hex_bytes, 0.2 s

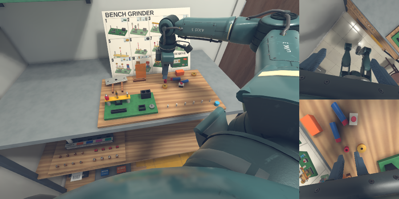R 70 375 529, -1 100 -1, 1 -1 -100, 26. L -360 101 68, 0 100 0, 76 0 65, 110. Base. Head -40 46. Camera 441, 0 72 70, 100 0 0

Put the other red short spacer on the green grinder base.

8577C68AA7FB800812C33800800800800800800000800800800800800
